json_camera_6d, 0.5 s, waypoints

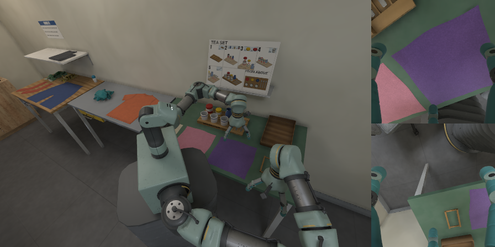R 340 281 674, 12 74 66, -24 -62 75, 142, tips 0 -82 147, 71 41 147, -71 41 147. L 312 64 1040, 13 74 66, 85 26 -46, 142, tips 0 82 146, 71 -41 147, -71 -41 147. Base. Camera 892, -13 -74 -66
{"right": {"position": [0.340, 0.281, 0.674], "rotation": [-0.964, 0.248, -0.100, -0.237, -0.622, 0.746], "gripper": 0.142, "thumb": [0.000, -0.082, 0.147], "index": [0.071, 0.041, 0.147], "middle": [-0.071, 0.041, 0.147]}, "left": {"position": [0.312, 0.064, 1.040], "rotation": [0.513, -0.619, 0.595, 0.849, 0.264, -0.457], "gripper": 0.142, "thumb": [0.000, 0.082, 0.146], "index": [0.071, -0.041, 0.147], "middle": [-0.071, -0.041, 0.147]}, "base": [0.000, 0.000, 0.000]}

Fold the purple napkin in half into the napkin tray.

{"right": {"position": [0.340, 0.281, 0.674], "rotation": [-0.963, 0.249, -0.099, -0.237, -0.622, 0.746], "gripper": 0.142, "thumb": [0.000, -0.082, 0.147], "index": [0.071, 0.041, 0.147], "middle": [-0.071, 0.041, 0.147]}, "left": {"position": [0.312, 0.064, 1.040], "rotation": [0.513, -0.620, 0.594, 0.849, 0.264, -0.457], "gripper": 0.142, "thumb": [0.000, 0.082, 0.146], "index": [0.071, -0.041, 0.147], "middle": [-0.071, -0.041, 0.146]}, "base": [0.005, -0.017, 0.042]}
